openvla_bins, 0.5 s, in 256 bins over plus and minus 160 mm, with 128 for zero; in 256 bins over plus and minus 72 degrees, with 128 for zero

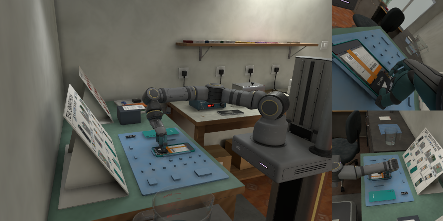R -19 149 963, -1 96 27, 32 26 -91, 24, tips 13 14 91, 13 64 92, 6 37 62. Base. Camera 452, 1 -95 -30

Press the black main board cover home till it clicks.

127 132 129 128 128 128 53 127 127 128 129 127 128 128 128 128 128 128 128
